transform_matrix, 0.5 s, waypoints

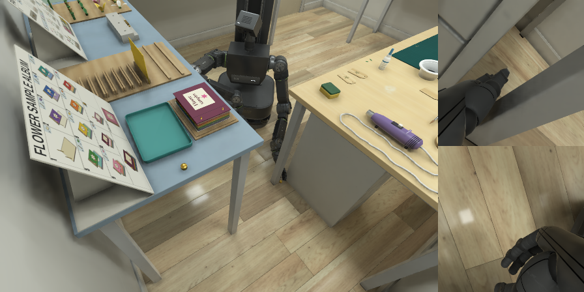R 414 46 265, 27 78 -57, -18 -54 -82, 18, tips 13 24 105, 20 55 105, 5 55 105, -8 34 56, -18 33 50. L 637 263 99, 86 -50 -14, -42 -83 37, 25, tips 47 -87 62, 22 -120 81, 4 -129 86, -15 -121 82, -33 -101 74. Base. Camera 1530 57 1368, -63 -11 -77, -17 98 1
right matrix: 0.946 -0.184 0.268 0.414 -0.325 -0.541 0.776 0.046 0.002 -0.821 -0.572 0.265; gripper: 0.018; thumb: 0.013 0.024 0.105; index: 0.020 0.055 0.105; middle: 0.005 0.055 0.105; ring: -0.008 0.034 0.056; little: -0.018 0.033 0.050
left matrix: 0.297 -0.422 0.856 0.637 0.254 -0.830 -0.497 0.263 0.920 0.365 -0.139 0.099; gripper: 0.025; thumb: 0.047 -0.087 0.062; index: 0.022 -0.120 0.081; middle: 0.004 -0.129 0.086; ring: -0.015 -0.121 0.082; little: -0.033 -0.101 0.074
base: 0.000 0.000 0.000

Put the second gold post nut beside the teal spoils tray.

right matrix: 0.946 -0.185 0.267 0.414 -0.325 -0.541 0.775 0.047 0.001 -0.820 -0.572 0.265; little: -0.018 0.033 0.049
left matrix: 0.298 -0.422 0.856 0.665 0.255 -0.829 -0.497 0.281 0.920 0.366 -0.140 0.086; gripper: 0.024; thumb: 0.047 -0.087 0.063; middle: 0.003 -0.128 0.085; little: -0.034 -0.103 0.072
